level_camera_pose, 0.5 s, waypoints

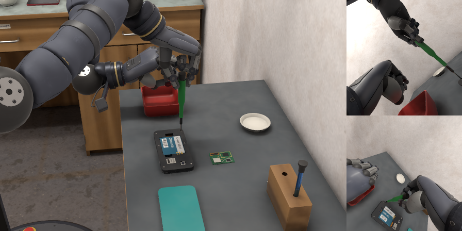R 16 470 829, 7 99 -11, 95 -3 31, 2, tips 17 35 124, 18 59 125, 6 45 63, -10 43 56, -22 42 50. L 15 526 946, 85 49 19, -51 86 6, 0, tips 21 -44 80, 18 -48 125, 6 -43 74, -10 -40 67, -22 -39 60. Base. Camera 1489, 0 56 83, 100 1 0
R504618457507599489595497531002t500500500i500500500m500500500r500500500l500500500 L504632486585549519449586506000t500500500i500500500m500500500r500500500l500500500 B500500500

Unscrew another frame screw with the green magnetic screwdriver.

R504617457506599489595498531000t500520492i502479491r500499500 Lt500500499
